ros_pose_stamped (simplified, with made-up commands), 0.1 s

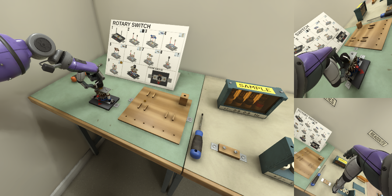R 414 -65 425, 0 0 -100, 100 0 0, 96, tips 15 -12 123, 21 106 124, 4 106 125, -13 107 122. L 483 426 64, 5 -3 -100, -83 55 -6, 0, tips 18 -35 106, 19 -56 108, 6 -44 67, -10 -41 59. Base. Head 25 42. Camera 180 35 394, 67 31 -67, 42 -91 0
right_pose: {position: {x: 0.4143, y: -0.0649, z: 0.4248}, orientation: {x: 0.707, y: 0.707, z: 0.000, w: 0.000}}
right_gripper: {position: 0.0960}
right_thumb: {thumb_x: 0.0149, thumb_y: -0.0120, thumb_z: 0.1231}
right_index: {index_x: 0.0211, index_y: 0.1056, index_z: 0.1242}
right_middle: {middle_x: 0.0039, middle_y: 0.1063, middle_z: 0.1253}
right_ring: {ring_x: -0.0126, ring_y: 0.1067, ring_z: 0.1216}
left_pose: {position: {x: 0.4833, y: 0.4258, z: 0.0641}, orientation: {x: -0.474, y: 0.880, z: -0.026, w: 0.014}}
left_gripper: {position: 0.0000}
left_thumb: {thumb_x: 0.0183, thumb_y: -0.0350, thumb_z: 0.1056}
left_index: {index_x: 0.0186, index_y: -0.0558, index_z: 0.1076}
left_middle: {middle_x: 0.0065, middle_y: -0.0437, middle_z: 0.0667}
left_ring: {ring_x: -0.0096, ring_y: -0.0415, ring_z: 0.0594}
base: {forward: 0.0000, left: 0.0000, turn_left: 0.000}
head: {pan: 0.436, tilt: 0.734}

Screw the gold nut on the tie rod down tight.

right_pose: {position: {x: 0.4153, y: -0.0644, z: 0.4245}, orientation: {x: 0.707, y: 0.707, z: -0.001, w: 0.000}}
left_pose: {position: {x: 0.4840, y: 0.4262, z: 0.0601}, orientation: {x: -0.474, y: 0.880, z: -0.022, w: 0.014}}
left_thumb: {thumb_x: 0.0213, thumb_y: -0.0560, thumb_z: 0.0926}
left_index: {index_x: 0.0237, index_y: -0.0368, index_z: 0.0936}
left_middle: {middle_x: 0.0065, middle_y: -0.0447, middle_z: 0.0657}
left_ring: {ring_x: -0.0106, ring_y: -0.0425, ring_z: 0.0584}
base: {forward: 0.0000, left: -0.0002, turn_left: 0.000}
